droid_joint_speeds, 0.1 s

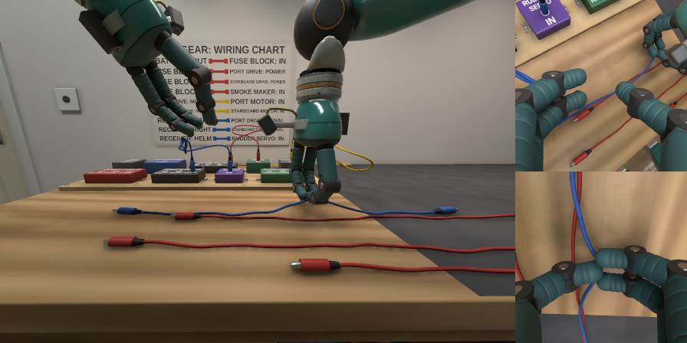R joints 125 56 -96 113 100 -72 74, 446 -84 21, 1 0 -100, 99 12 1, 0, tips 0 -7 130, 12 4 131, -12 3 131. L joints 110 81 -65 132 -88 60 -41, 453 87 146, 34 -47 -82, -58 -79 21, 26, tips 0 22 146, 12 -21 146, -12 -21 147. Torso joints 396. Base. Head 0 13. Camera 191 0 125, 98 0 -22, 0 -100 0

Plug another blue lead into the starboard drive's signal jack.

[0.16, 0.23, 0.17, 0.24, -0.09, 0.02, 0.23, 1.00, 0.000, 0.000, 0.000, 0.000, 0.000, 0.000, 0.000, 0.000, 0.000, -0.10, -0.03, -0.06, 0.00, -0.08, -0.06, 0.00, 0.80, 0.000, 0.000, 0.000, 0.000, 0.000, 0.000, 0.000, 0.000, 0.000, 0.026, 0.000, 0.000, 0.00, 0.00, 0.00]
